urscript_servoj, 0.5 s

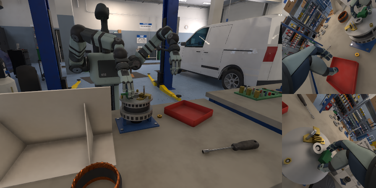R joints 134 -6 56 80 56 -12 -2, 563 43 162, 0 1 -100, 100 1 0, 53, tips 13 7 105, 20 72 106, 5 72 105, -8 34 56. L joints 170 45 20 105 40 -26 -49, 499 312 243, 1 -1 -100, -97 25 -1, 35, tips 12 -16 105, 20 -63 105, 5 -63 105, -8 -34 56. Torso joints 620. Base. Camera 1184 -106 384, -89 30 -33, 32 95 1
servoj([2.3320, -0.1099, 0.9741, 1.3947, 0.9727, -0.2122, -0.0390]) # right
rq_move(88) # right
set_thumb([0.013, 0.007, 0.105]) # right
set_index([0.020, 0.072, 0.106]) # right
set_middle([0.005, 0.072, 0.105]) # right
set_ring([-0.008, 0.034, 0.056]) # right
servoj([2.9758, 0.7777, 0.3414, 1.8299, 0.7040, -0.4541, -0.8624]) # left
rq_move(145) # left
set_thumb([0.012, -0.016, 0.105]) # left
set_index([0.020, -0.063, 0.105]) # left
set_middle([0.005, -0.063, 0.105]) # left
set_ring([-0.008, -0.034, 0.056]) # left
set_torso([0.620])
set_base([0.000, 0.000, 0.0000])

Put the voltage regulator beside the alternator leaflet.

servoj([2.3322, -0.1099, 0.9741, 1.3938, 0.9731, -0.2134, -0.0394]) # right
rq_move(130) # right
set_thumb([0.013, 0.013, 0.105]) # right
set_index([0.020, 0.065, 0.106]) # right
set_middle([0.005, 0.063, 0.105]) # right
rq_move(146) # left
set_middle([0.005, -0.062, 0.106]) # left
set_base([0.000, 0.000, -0.0002])
